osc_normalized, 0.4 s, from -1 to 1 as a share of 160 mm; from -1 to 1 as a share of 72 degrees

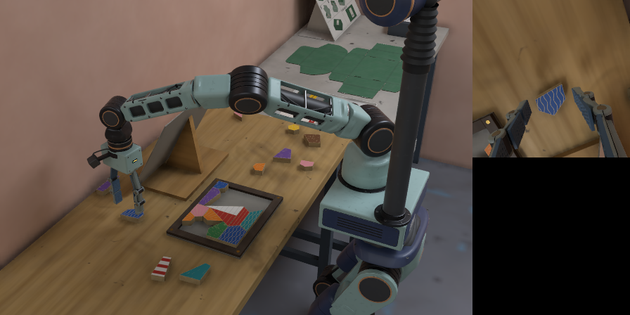R 606 301 65, 0 -1 -100, 99 -17 0, 72. Base. Camera -299 1390 1086, 39 -75 -54, -89 -46 -1

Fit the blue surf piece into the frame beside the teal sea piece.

[-0.021, 0.000, -0.166, 0.000, 0.000, 0.000, -0.04, 0.000, 0.000, 0.000]
